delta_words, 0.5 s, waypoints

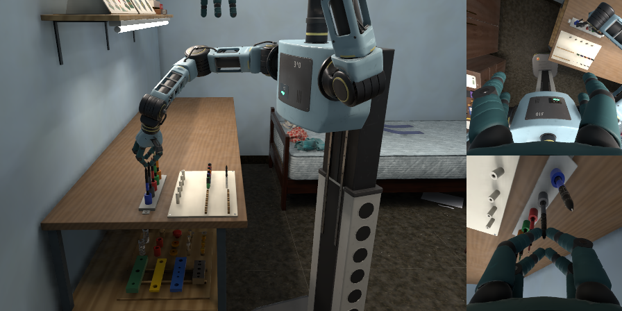R -300 474 1234, -23 92 32, -83 -1 -56, 4, tips 18 -10 131, 19 10 131, -19 8 131, -19 -6 131. L -39 -6 1007, 0 100 0, -32 0 95, 112, tips 19 66 131, 19 -66 131, -19 -66 131, -19 66 131. Base. Camera 614, 0 35 94, 100 0 0

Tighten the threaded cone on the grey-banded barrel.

R right 19 near 2 tipaway 1 cw 76 tipleft 1 close 4t500504498i500494498m500496499r500504498 L right 0 tipaway 0
